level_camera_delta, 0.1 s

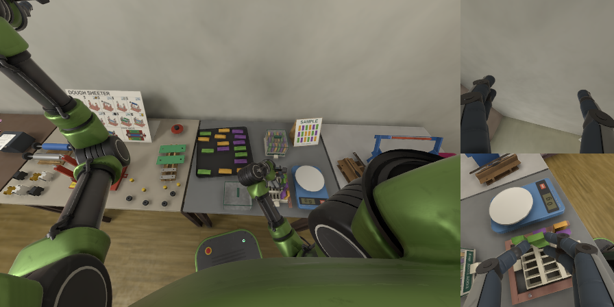R 243 680 288, 67 74 -11, -26 9 -96, 21, tips 0 -20 146, 12 20 147, -12 17 146. L -499 54 508, -39 -28 88, -22 95 21, 126, tips 0 75 145, 12 -74 147, -12 -74 147. Base. Head -14 57. Camera 781, 0 84 54, 100 0 0

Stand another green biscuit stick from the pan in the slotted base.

R501506499501500500485t500503499i500494498m500500500 L500500500 B500500500 E501500
